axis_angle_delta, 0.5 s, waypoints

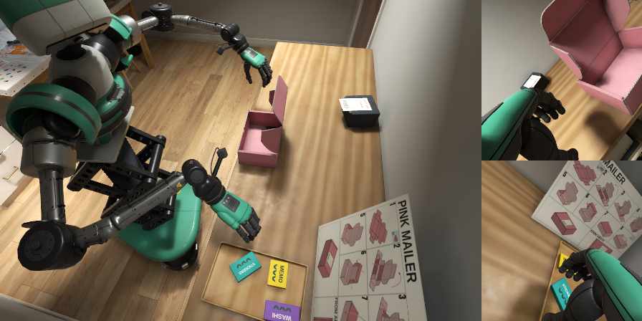R 503 -381 915, -3 -5 -100, 90 -43 0, 66, tips 15 6 125, 21 87 125, 4 87 126, -13 88 122, -27 89 109. L 580 241 937, 13 -9 -99, -81 57 -16, 57, tips 15 -11 124, 21 -83 125, 4 -83 126, -12 -83 121, -27 -85 109. Base. Camera 541 -687 1591, -4 62 -79, 100 -1 -6

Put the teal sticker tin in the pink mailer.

right position: 1.4 -8.1 -3.3; rotation: 0.06 -0.05 -1.00 35.0; thumb: 0.0 0.1 0.0; index: 0.0 0.0 0.0; middle: 0.0 0.0 0.0; ring: 0.0 0.0 0.0; little: 0.0 0.0 0.1
left position: 0.0 0.0 0.0; gripper: 5.7; thumb: 0.0 0.0 0.0; index: 0.0 0.0 0.0; middle: 0.0 0.0 0.0; ring: 0.0 0.0 0.0; little: 0.0 0.1 0.0
base: 0.0 0.0 0.0
